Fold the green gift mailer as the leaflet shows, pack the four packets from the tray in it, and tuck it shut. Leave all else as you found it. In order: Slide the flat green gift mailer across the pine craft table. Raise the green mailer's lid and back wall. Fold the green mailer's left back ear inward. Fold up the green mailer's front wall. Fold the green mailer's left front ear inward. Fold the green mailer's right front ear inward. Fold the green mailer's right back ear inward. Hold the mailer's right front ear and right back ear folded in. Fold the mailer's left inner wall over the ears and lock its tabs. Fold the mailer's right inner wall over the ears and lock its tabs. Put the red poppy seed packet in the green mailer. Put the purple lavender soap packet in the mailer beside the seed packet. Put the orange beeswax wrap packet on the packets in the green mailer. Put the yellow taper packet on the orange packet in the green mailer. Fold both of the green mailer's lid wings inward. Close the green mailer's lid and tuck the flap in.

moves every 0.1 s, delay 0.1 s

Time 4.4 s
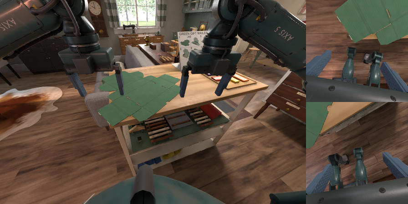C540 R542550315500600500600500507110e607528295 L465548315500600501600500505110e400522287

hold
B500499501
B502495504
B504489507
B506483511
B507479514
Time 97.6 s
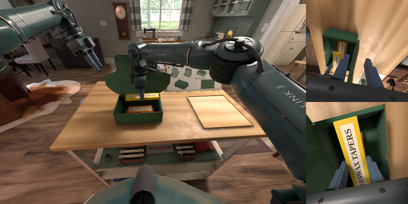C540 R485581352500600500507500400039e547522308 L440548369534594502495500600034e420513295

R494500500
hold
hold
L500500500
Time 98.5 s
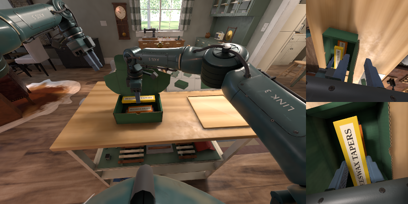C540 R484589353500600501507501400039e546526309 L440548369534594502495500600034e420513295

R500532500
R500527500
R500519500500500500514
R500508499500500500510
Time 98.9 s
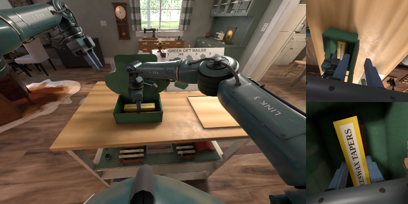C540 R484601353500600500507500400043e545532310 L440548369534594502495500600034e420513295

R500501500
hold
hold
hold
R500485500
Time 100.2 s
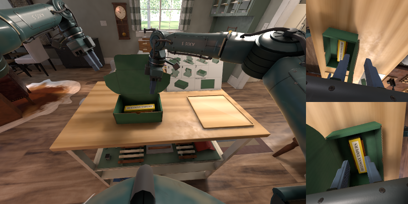C540 R507569353479598499506501400034e578517306 L440548369534594502495500600034e420513295

R555478503499500515500e559507482
R552478511498500516500e546511483
R547479522498500517500e529513489
R535484535498500517500
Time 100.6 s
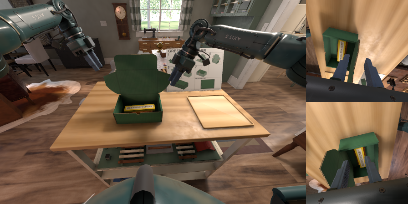C540 R530559358456590498506501400034e598522299 L440548369534594502495500600034e420513295

R521490544499500515500
R503499542499500509500
R490505533500500504500
R489504518
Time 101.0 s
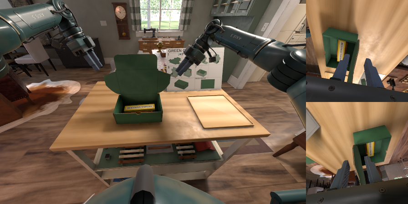C540 R533557376442581496506500400034e587526306 L440548369534594502495500600034e420513295

R496502506
hold
hold
hold
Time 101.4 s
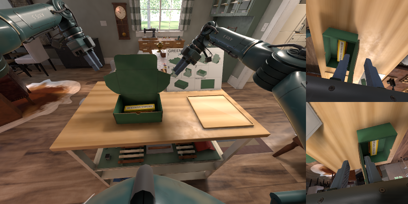C540 R533558377442582497506500400034e584526307 L440548369534594502495500600034e420513295

hold
R494508499499500500500 L504508500500499500500
R488516497 L508517501499498500500
R485521497499501500500 L509523501499498500500
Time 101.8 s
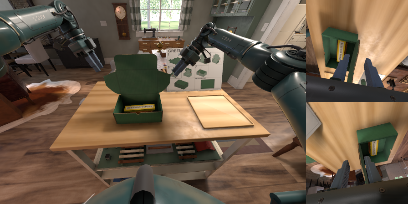C540 R529562376442582496506500400034e584528307 L442553370534594501493501600034e419513295

R486522497499501500500 L510524501499498500500
R485520497499500500500 L509523501499498500500
R487517497499501500466 L508520501499498500466
R492510498 L505511500
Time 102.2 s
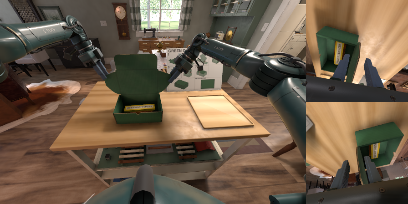C540 R524570375443582496505498400033e584532308 L446562370534594501490502599030e417516295

R498504499
L500500500
hold
hold
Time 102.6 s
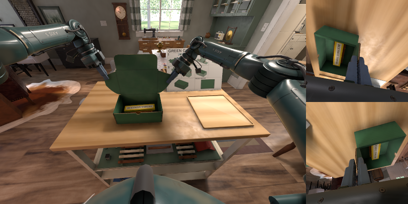C540 R523571375442582496505498400003e585532308 L446562370534594501490502599002e417516295

R500500500500501500500 L500500499500498500500
R500500496501509499500 L501500495501490500500e486488489
R499500491502519499500 L502501491502482500500
R498500486503527500500e541486479 L504501487503475500500
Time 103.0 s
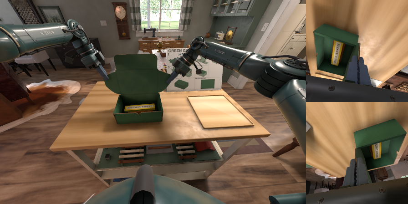C540 R523571373443582505490499400002e592531305 L446562368533594508476500597002e411512290

R496500484503531500500 L506501485503470499500e472486474
R494501484503532500500 L508502485502468499500e477490477
R492501484502532501500 L509502487502468499500e484491482
R490501486501530501500 L510502489502470499500e490493487
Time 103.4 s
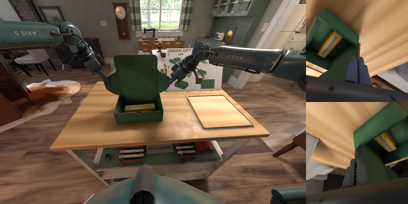C540 R521571366451580535445503416002e604522296 L449563362526593527435496576002e401507280

R489500487502529501500 L510502490502471498500e494495491
R488501488502529501500e486479501 L511502490502471498500e499494494
R487502490502529502500e483492508 L511502491502471498500e504491497
R487502491503530503500 L512502492503471498500e507491500
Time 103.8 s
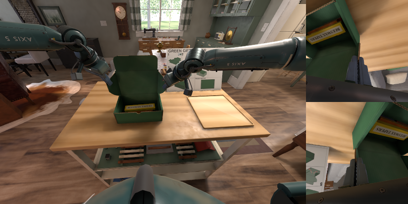C540 R516572360472577558412504453002e599513296 L454564357512591540406496535002e400503277

R486502492504531503500 L513503493505470497500e510491502
R485503492506530504500 L513505492508471496500e509494503
R486505492509529505500 L513507490511472496500e510493502
R490510491515522505500 L510512487517479497500
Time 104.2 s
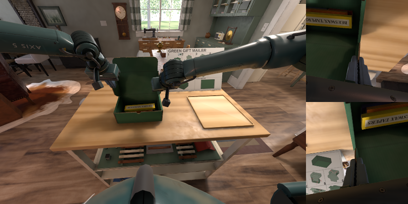C540 R511574357494569572400500492002e584510302 L459565353498585552400499497002e404500278

R495515490522511503500 L505517484523490499500
R499518489525504502500 L502520483526497501500e495507503
R500517491524502501500 L501521484524499501500e490525512
R499514494520501501500e475516510 L501517489519499500500e490532515
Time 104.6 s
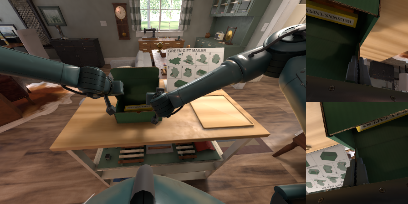C540 R510581353499540592400496501002e574518307 L461573347493562578401503489002e403503279

R499507498511500500500e483507505 L500509494510499500500e494521509
L500503498502500500500
R500499500
hold
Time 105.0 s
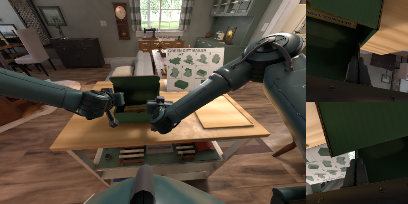C540 R510583352498531595400495500002e571520308 L461575345493554584401504489002e401508282

L500501500499500500522
hold
L500500500500500500500
hold
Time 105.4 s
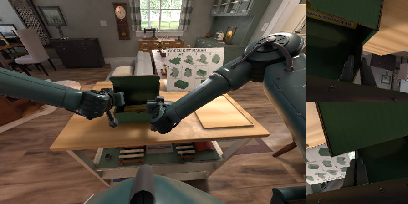C540 R510582352498532595400495500002e571519308 L461575345493554584401504489024e401508282

hold
hold
L500497496498501500500
L501491486492502501500e489499490
L499483477486505503516
